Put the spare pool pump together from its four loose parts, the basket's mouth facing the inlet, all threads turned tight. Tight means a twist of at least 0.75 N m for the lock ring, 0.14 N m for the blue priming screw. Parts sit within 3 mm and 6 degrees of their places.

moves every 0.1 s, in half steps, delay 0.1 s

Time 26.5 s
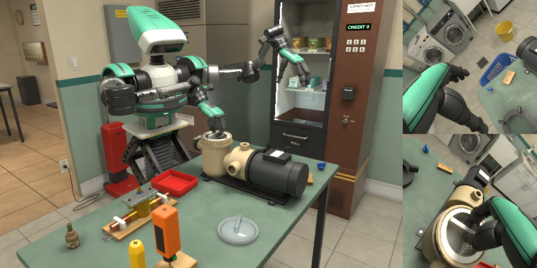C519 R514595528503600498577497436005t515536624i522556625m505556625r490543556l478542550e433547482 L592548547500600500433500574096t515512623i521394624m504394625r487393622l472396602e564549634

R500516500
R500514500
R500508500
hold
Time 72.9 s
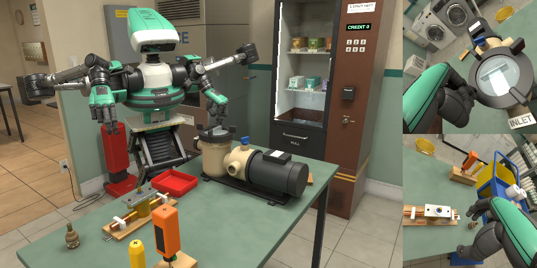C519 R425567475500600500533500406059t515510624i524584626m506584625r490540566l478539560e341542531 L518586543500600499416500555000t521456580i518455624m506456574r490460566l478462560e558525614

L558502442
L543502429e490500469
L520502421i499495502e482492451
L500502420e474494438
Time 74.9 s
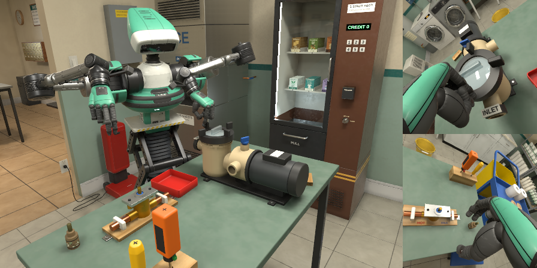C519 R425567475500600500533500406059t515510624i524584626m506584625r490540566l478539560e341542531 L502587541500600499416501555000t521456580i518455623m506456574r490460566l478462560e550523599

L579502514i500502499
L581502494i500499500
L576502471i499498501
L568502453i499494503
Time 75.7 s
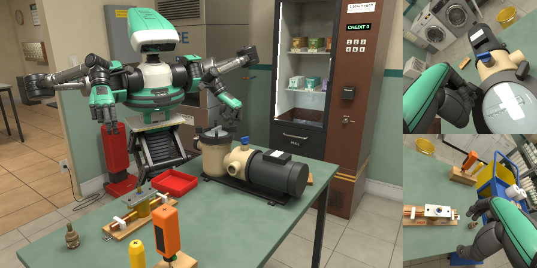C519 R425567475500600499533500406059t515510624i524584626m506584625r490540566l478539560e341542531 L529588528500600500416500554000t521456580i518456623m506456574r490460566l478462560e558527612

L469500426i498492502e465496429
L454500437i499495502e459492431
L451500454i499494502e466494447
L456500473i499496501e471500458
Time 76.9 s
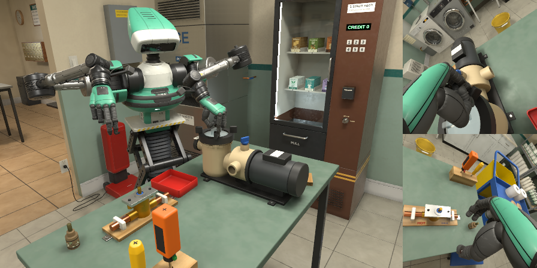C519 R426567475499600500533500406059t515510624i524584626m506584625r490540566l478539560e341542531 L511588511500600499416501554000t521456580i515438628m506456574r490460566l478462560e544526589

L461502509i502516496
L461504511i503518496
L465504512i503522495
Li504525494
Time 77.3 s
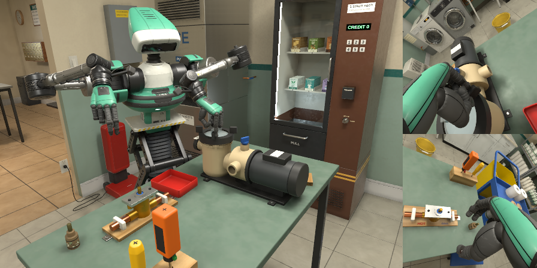C519 R427568474499600500533500406059t515510624i524584626m506584625r490540566l478539560e342542531 L507588512500600499415501553000t521456580i514432628m506456574r490460566l478462560e543525587

Li505529493
Li505532492
L477504506i505534491
L486504505i506535490
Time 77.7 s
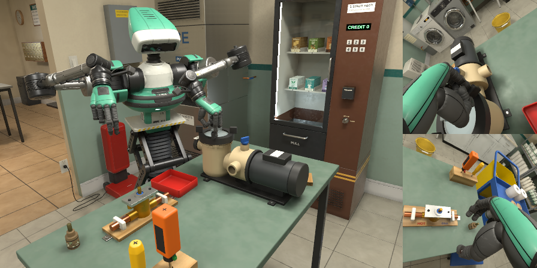C519 R426568474499600500533500406059t515510624i524584626m506584625r490540566l478539560e341542531 L507588512501600499415501553000t521456580i514432628m506456574r490460566l478462560e543525587

L496504502i505536488
L504504498
L512502501
L516500501e507496511
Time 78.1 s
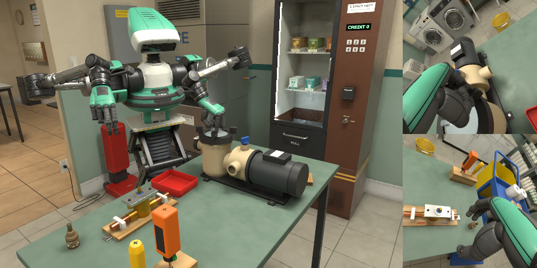C519 R426568474499600500533500406059t515510624i524584626m506584625r490540566l478539560e341542532 L510588511500600499416501554000t521456580i516445627m506456574r490460566l478462560e544526588

L520496499i505525489
L518486501i505522489
L512472501i504517491
L506452500i504515491
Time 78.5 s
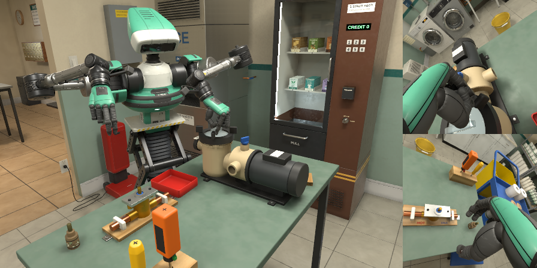C519 R425567475500600500533500406059t515510624i524584626m506584625r490540566l478539560e341542532 L514587510500600500416500554000t521457580i519461621m506456574r490460566l478462560e545526590

L502438500i503512493
L502446500i500499501
L502464500i499494503
L502482500i499494503
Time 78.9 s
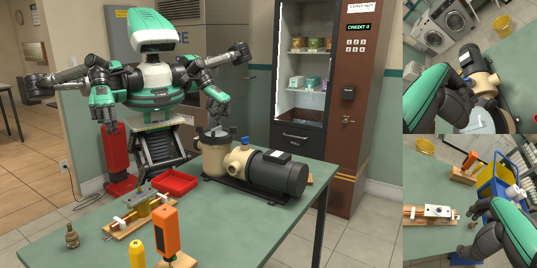C519 R425567475500600500533500406059t515510624i524584626m506584625r490540566l478539560e341542532 L515576510500600500416500555000t521457581i519461621m506456574r490460566l478462560e545522592

R500500500 Li498494502
hold
Li499496501
L502500500i500498501
L516502499
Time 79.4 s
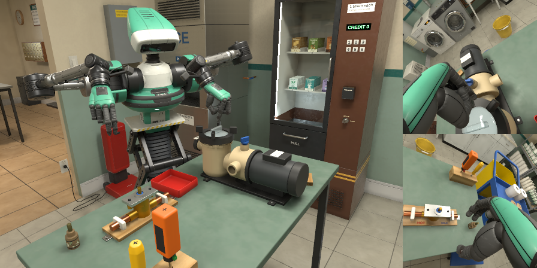C519 R425568475500600500533500406059t515510624i524584626m506584625r490540566l478539560e341542531 L515575510500600500416500555000t521457581i518455623m506456574r490460566l478462560e545522593

L536506497e509500513
L559512494i499498501
L575516491
L579524492
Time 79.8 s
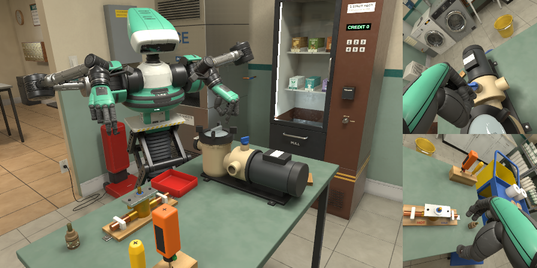C519 R425568475500600500533500406059t515510624i524584626m506584625r490540566l478539560e341542531 L525577509500600500416500554000t521456581i517453624m506456574r490460566l478462560e548522595

L573530493
L552528496
L532520496
L514510499
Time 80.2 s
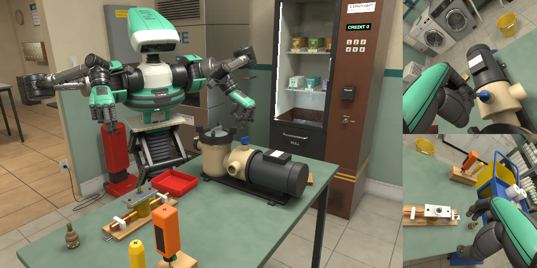C519 R425567475500600500533500406059t515510624i524584626m506584625r490540566l478539560e341542531 L538583508500600500416500554000t521456581i517453624m506456574r490460566l478462560e552527599

hold
hold
hold
L489512507
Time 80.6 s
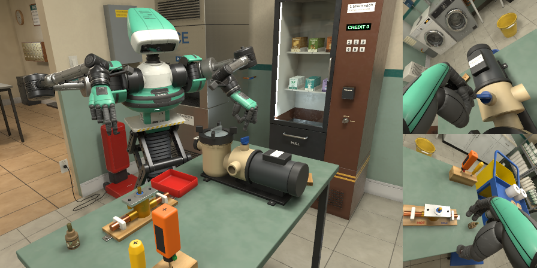C519 R425568475500600500533500406059t515510624i524584626m506584625r490540566l478539560e341542531 L539583507500600500416500554000t521456581i517453624m506456574r490460566l478462560e553528600

L481524513e500500500
L483534511e500504498
L494534506e500508496
L508526505
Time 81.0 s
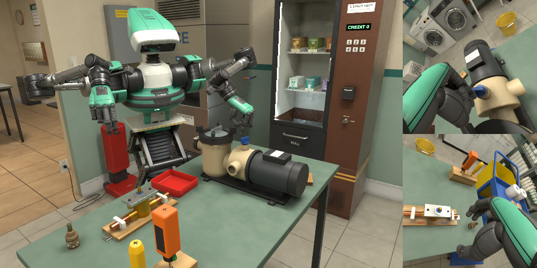C519 R425568475500600500533500406059t515510624i524584626m506584625r490540566l478539560e341542531 L536589509500600500416500554000t521456581i517453624m506456574r490460566l478462560e553529600

L520512501
L526504496
L525500488
L518500479i500498501
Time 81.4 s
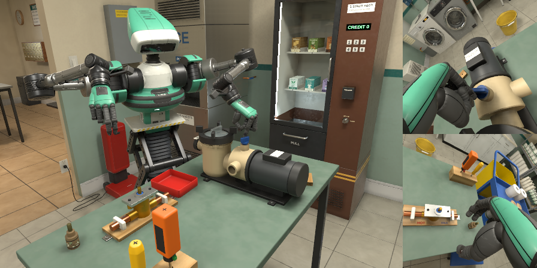C519 R425567475500600500533500406059t515510624i524584626m506584625r490540566l478539560e341542531 L541592509500600500416500554000t521456580i518455623m506456574r490460566l478462560e554530601

L510500473
L498500470i499497501
L486500471i499495502
L475500480
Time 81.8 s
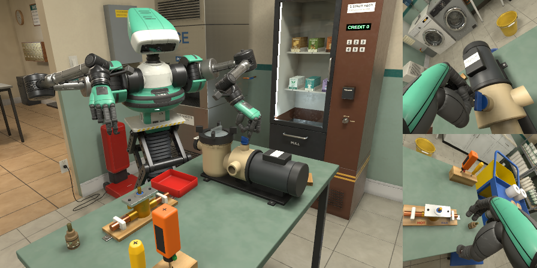C519 R425567475499600499533500406059t515510624i524584626m506584625r490540566l478539560e341542531 L542592504500600500416500554000t521456580i517452624m506456574r490460566l478462560e552531598

L469498490
L468498502
L471500512
L478500522i500503499
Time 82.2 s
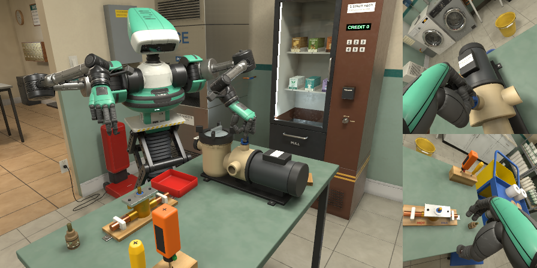C519 R425568475500600500533500406059t515510624i524584626m506584625r490540566l478539560e341542531 L537592503500600500416500554000t521456580i517449626m506456574r490460566l478462560e550531594

L490498527e507492515
L502498528i501504499e511490521
L514498527
L523500520i500501500
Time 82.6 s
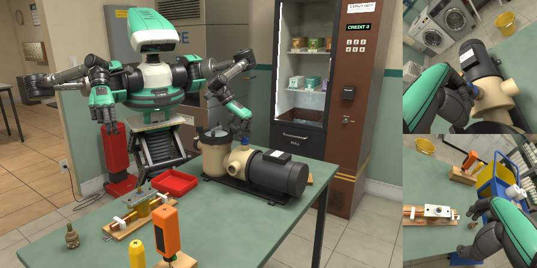C519 R425567474500600500533500406059t515510624i524584626m506584625r490540566l478539560e341542531 L535592508500600499416500555000t521456580i518453624m506456574r490460566l478462560e552530597

L529502510
L530502498i499498501
L527502488i499497501
L520500477i499495502
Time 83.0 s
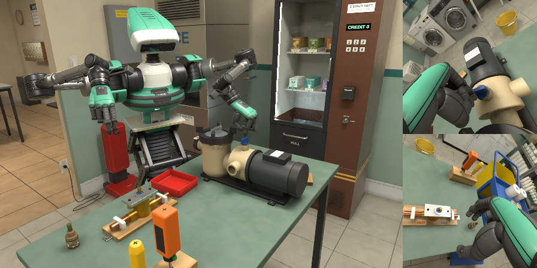C519 R425567475500600500533500406059t515510624i524584626m506584625r490540566l478539560e341542532 L540592509500600500416500555000t521456580i518456623m506456574r490460566l478462560e554531601

L510500471i499497501
L496500470i499496501
L486500471i499494502
L476500478
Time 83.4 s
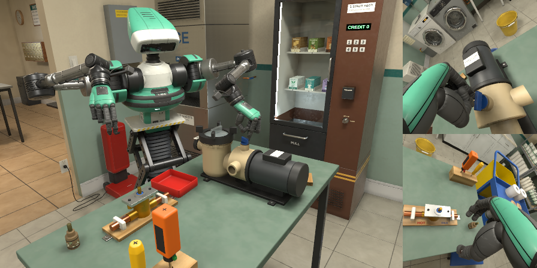C519 R426567475499600499533500406059t515510624i524584626m506584625r490540566l478539560e341542532 L542592504500600500416500554000t521456580i517452624m506456574r490460566l478462560e552531597

L469500490i499497501
Re500502500 L470498504e492490493
L473498514i500502500
L480500523i501506498
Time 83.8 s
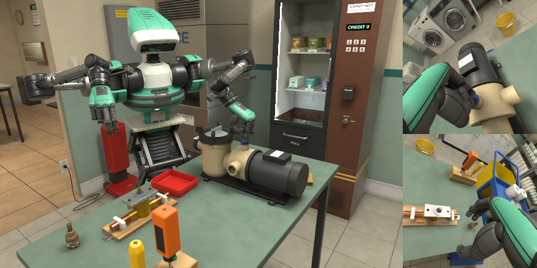C519 R425568474500600500533500406059t515510624i524584626m506584625r490540566l478539560e341542531 L537592502500600500416500554000t521456580i516445626m506456574r490460566l478462560e550531594

L492500527i501508498
L504500528i501510497
L516500527i501509497
L527500520i500503499
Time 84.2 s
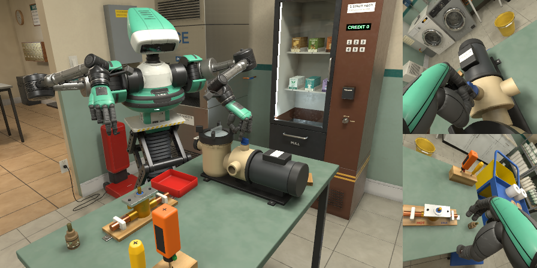C519 R425568474500600500533500406059t515510624i524584626m506584625r490540566l478539560e341542531 L535592508500600499416500555000t521456580i517453624m506456574r490460566l478462560e552530597

L531500510i500501500
L530500496
L525500486i499497501
L516500477
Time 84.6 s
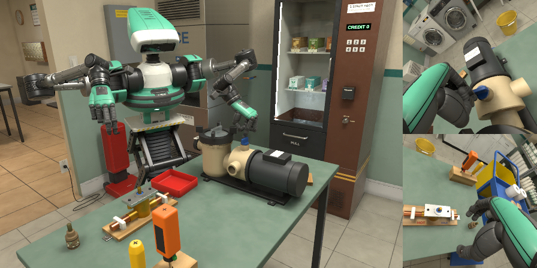C519 R425567475500600500533500406059t515510624i524584626m506584625r490540566l478539560e341542531 L541592509500600500416500554000t521456580i518458622m506456574r490460566l478462560e554531601

L508500471
L496500470i499494502
L484500471i499493503e484496475
L473500480e486494477
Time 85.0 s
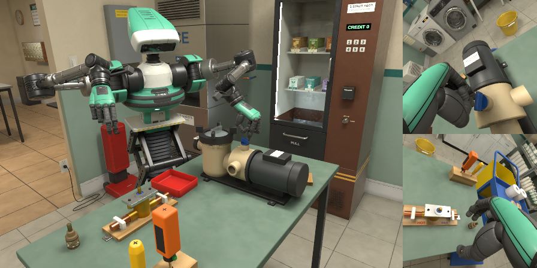C519 R426567475499600499533500406059t515510624i524584626m506584625r490540566l478539560e341542531 L542592504500600500416500554000t521456580i517453624m506456574r490460566l478462560e552532597

L467500492i499498501e485492483
L468500504i499498500e494496494
L473498514i500501500
L482498523
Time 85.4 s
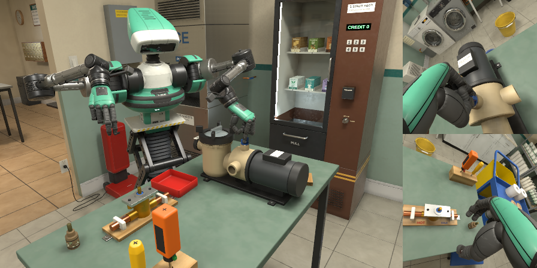C519 R425568474500600500533500406059t515510624i524584626m506584625r490540566l478539560e341542531 L536593503500600500416500554000t521456580i516447626m506456574r490460566l478462560e550531594

L492500527i500503499
L500500524i501506498
L505500520i501507498
L509500517i501507498
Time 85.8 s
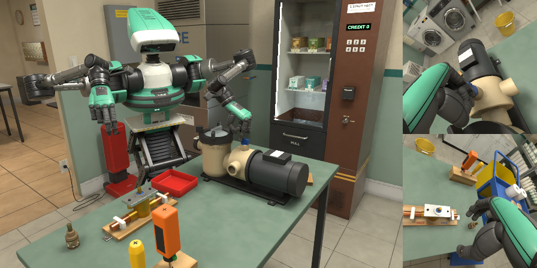C519 R425568474500600500533500406059t515510624i524584626m506584625r490540566l478539560e341542531 L534593507500600499416500555000t521456580i517449625m506456574r490460566l478462560e552530597

L513500513i500503499
L515500509i499500500
L514500507i500499500
L514500501
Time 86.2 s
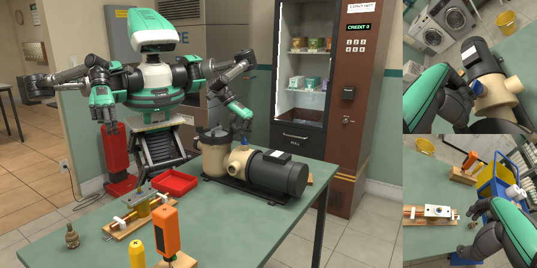C519 R425568475500600500533500406059t515510624i524584626m506584625r490540566l478539560e341542531 L536593509500600500416500555000t521456580i518455623m506456574r490460566l478462560e553531599

L514500497i499497501
L512500495i499494502
L513500493i499493503
L513500491i498493502
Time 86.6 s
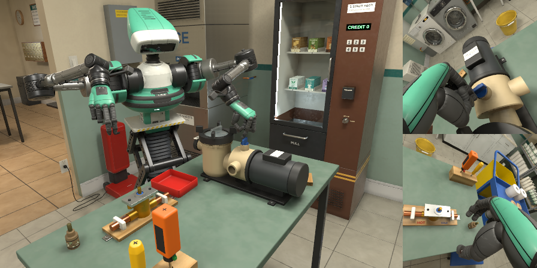C519 R425567475500600500533500406059t515510624i524584626m506584625r490540566l478539560e341542531 L539593509500600500416500554000t521456580i518458622m506456574r490460566l478462560e554531600

L515500489i498491503
L515500487i498492502
L517498483
L520498479i498490503
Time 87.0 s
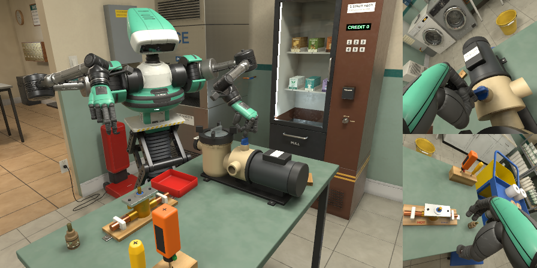C519 R425567475500600499533499406059t515510624i524584626m506584625r490540566l478539560e341542531 L540593509500600500416500555000t521458581i519460621m506456574r490460566l478462560e554532600

R504502494502500500500 L522498478i498487504
L522496476i497485505
L522496474i497483506
L522496474i496481506e492492493
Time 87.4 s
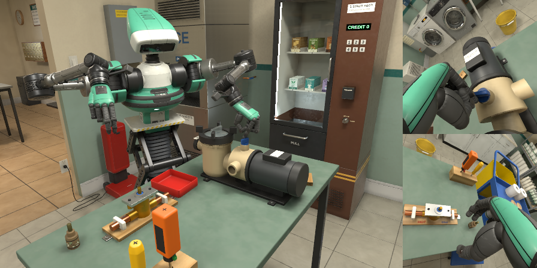C519 R425567476500600500533500406059t515510624i524584626m506584625r490540566l478539560e342542531 L542593508500600501417499555000t521458581i519464620m506456574r490460566l478462560e553532599

Lt500499500i496479507
Li496476508
Li495474508
L516496477i495473509
L507496482i495472509
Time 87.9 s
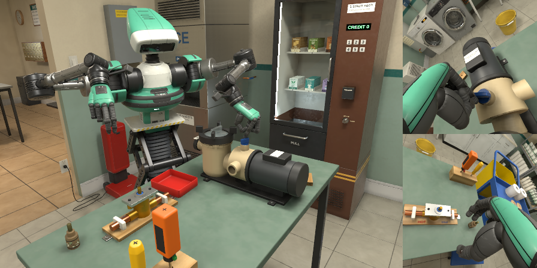C519 R425567476500600500533500406059t515510624i524584626m506584625r490540566l478539560e342542531 L542593508500600501417499556000t521458581i520465619m506456574r490460566l478462560e553531599

L497496492i495471509
L488498499t500499500i495470509
L484496505t500499500i495471507
L488478503i495472506
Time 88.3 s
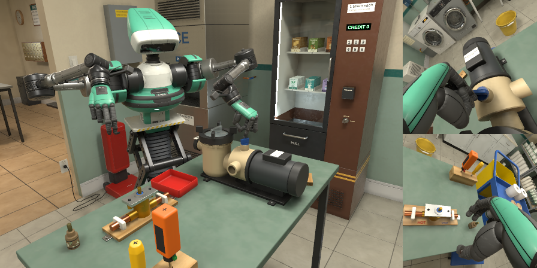C519 R425567475500600500533500406059t515510624i524584626m506584625r490540566l478539560e342542531 L540592509500600500416500555000t521457581i518455624m506456574r490460566l478462560e554531600

L496456500t500499499i496476503
L506424500
L513414511i499494500e500464524
L531428536i501509499
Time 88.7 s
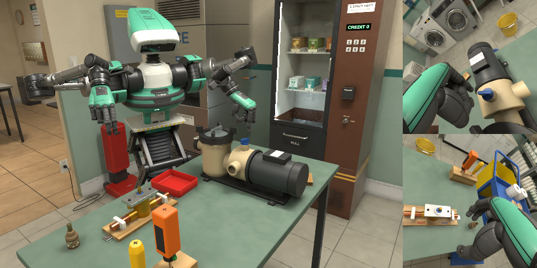C519 R425568474500600500533500406059t515510624i524584626m506584625r490540566l478539560e342542531 L539581510500600500416500554000t521456580i514434628m506456574r490460566l478462560e554528601

L550450560i502512498
L557470566i502510498
R502498502 L556482562i501508498
L545490547i501506498
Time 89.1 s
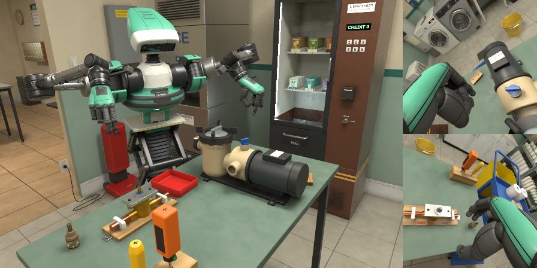C519 R425567475500600500533500406059t515510624i524584626m506584625r490540566l478539560e341542531 L550571522500600499416500554000t521456580i517447626m506456574r490460566l478462560e558525615

L528494530
L513496515
Li500502500
hold
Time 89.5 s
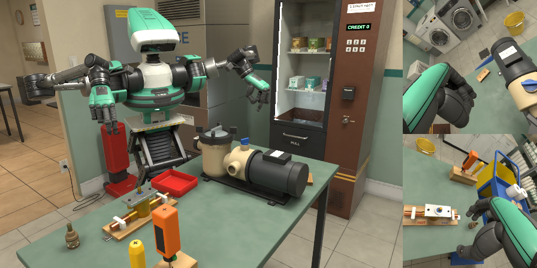C519 R425567475500600500533500406059t515510624i524584626m506584625r490540566l478539560e341542531 L555570528500600500416500554000t521456580i517452624m506456574r490460566l478462560e561528624

hold
Li500499500
Lt500500508i499490503m500500504
Lt498507528i500473505m499496522
Lt496530542i502458503m499473543
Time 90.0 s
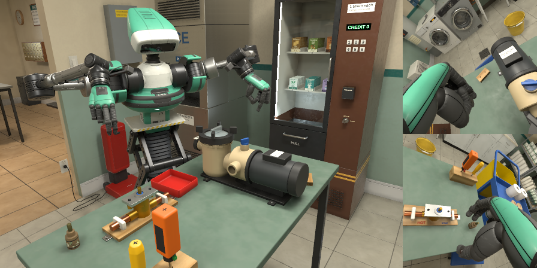C519 R425567475500600500533500406059t515510624i524584626m506584625r490540566l478539560e341542531 L555570528500600500416500554000t521456582i517450625m506457575r490460566l478462560e561527623

Lt495553532i504459499m500448543l501499500
Lt496547513i506467495m501446524
Lt499525500m501465506
Lt500509498m501484500
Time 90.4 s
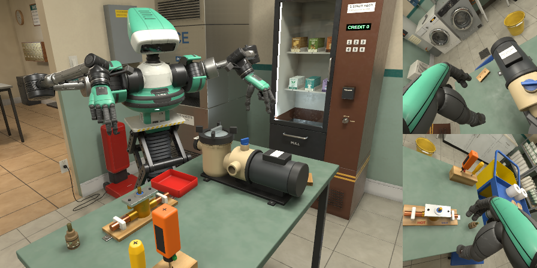C519 R425567475500600500533500406059t515510624i524584626m506584625r490540566l478539560e341542531 L555570528500600500416500554069t516496626i520407628m505418624r490460566l478461560e561527623

hold
Lm500498500
Li501497499
hold
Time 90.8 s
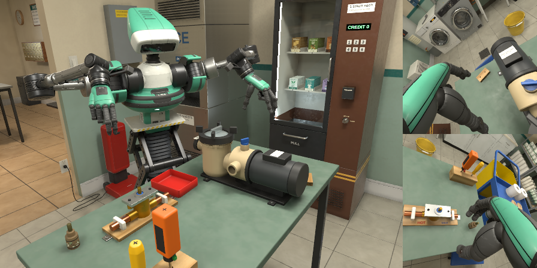C519 R425567475500600500533500406059t515510624i524584626m506584625r490540566l478539560e342542531 L555570528500600500416500554096t515512623i523397625m506394625r490460566l479461560e561527623

hold
hold
hold
hold
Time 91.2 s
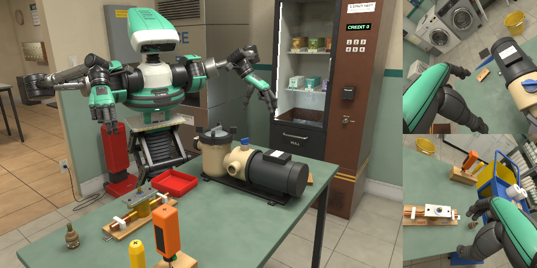C519 R425567475500600500533500406059t515510624i524584626m506584625r490540566l478539560e341542531 L555570528500600500416500554096t515512623i524396625m506394625r490460566l479461560e561527623

hold
hold
hold
hold
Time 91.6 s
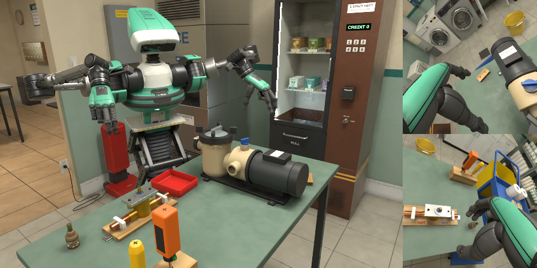C519 R425567475500600500533500406059t515510624i524584626m506584625r490540566l478539560e341542531 L555570528500600500416500554096t515512623i524396625m506394625r490460566l479461560e561527623

done
